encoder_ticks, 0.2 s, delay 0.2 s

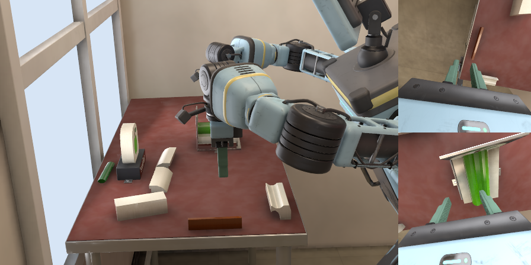R joints 118 71 -81 105 -87 99 -146, 468 -410 992, 1 0 -100, 0 -100 0, 67. L joints 135 37 -92 103 -73 96 -113, 477 157 1060, 0 0 -100, 0 -100 0, 28. Torso joints 408. Base. Camera 492 1270 1556, 3 -94 -34, -100 -1 -5
3389,2856,1122,3244,1056,3175,390,67,3582,2464,1007,3223,1213,3140,767,28,408,0,0,2048

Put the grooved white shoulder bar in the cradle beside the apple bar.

3385,2832,1131,3307,1067,3177,567,67,3582,2464,1007,3223,1213,3140,767,28,408,0,0,2048
